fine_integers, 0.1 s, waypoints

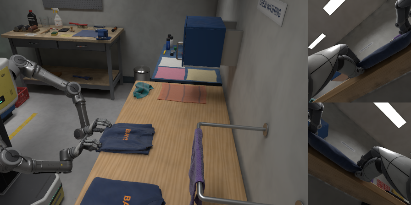R 726 -95 800, 99 -1 -10, 10 0 99, 6, tips 17 41 134, 25 63 135, 8 63 137, -12 57 132. L 728 94 800, 99 -1 -10, -10 1 -99, 4, tips 17 -44 134, 20 -64 136, 6 -63 136, -11 -57 132. Base. Camera 1186 -1129 1749, -11 85 -51, 99 13 1
72637,-9534,80033,12858,12738,11464,638,1692,4060,13394,2549,6337,13543,771,6299,13699,-1155,5743,13210,72833,9387,79966,-12756,12959,-11634,361,1743,-4370,13395,1989,-6411,13642,644,-6290,13590,-1128,-5733,13162,0,0,0

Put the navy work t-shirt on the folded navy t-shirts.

72739,-9507,80071,12932,12816,11423,0,2068,7234,11833,2205,4475,12748,599,4825,13026,-1129,5101,12937,73011,9530,80098,-12819,12983,-11615,3,2136,-7570,11780,2114,-4058,12676,585,-5186,13099,-1119,-5583,13106,-52,3,1
